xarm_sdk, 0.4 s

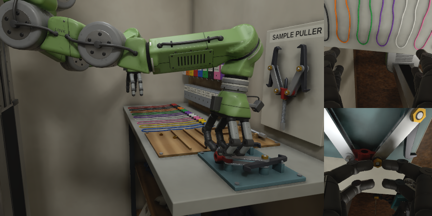R 457 -348 44, -15 -1 -99, 9 -100 0, 12, tips 18 -14 130, 18 14 131, -18 14 130, -18 -14 130. L 393 355 119, 0 0 -100, 0 -100 0, 126, tips 18 74 147, 18 -74 147, -18 -74 147, -18 74 147. Base. Camera 153 -828 259, 30 94 -18, 95 -31 -1
right.set_servo_cartesian([457.4, -348.0, 44.3, -179.9, 8.9, 5.1])
right.set_gripper_position(78)
right.move_thumb(18.3, -13.8, 130.4)
right.move_index(18.4, 13.7, 130.5)
right.move_middle(-18.4, 14.0, 130.3)
right.move_ring(-18.4, -13.9, 130.0)
left.set_servo_cartesian([393.2, 354.9, 118.9, -180.0, 0.1, 0.0])
left.set_gripper_position(850)
left.move_thumb(18.4, 74.0, 146.6)
left.move_index(18.4, -74.1, 146.5)
left.move_middle(-18.4, -74.1, 146.5)
left.move_ring(-18.4, 74.1, 146.5)
base.move(0.0, 0.0, 0.0)

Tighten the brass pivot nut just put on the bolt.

right.set_servo_cartesian([458.5, -340.5, 44.5, -180.1, 8.6, -18.3])
right.set_gripper_position(0)
right.move_thumb(18.3, -9.9, 128.4)
right.move_index(18.4, 7.9, 127.6)
right.move_middle(-18.4, 8.1, 127.4)
right.move_ring(-18.4, -9.1, 128.0)
left.set_servo_cartesian([393.1, 355.0, 118.9, -180.0, 0.1, 0.0])
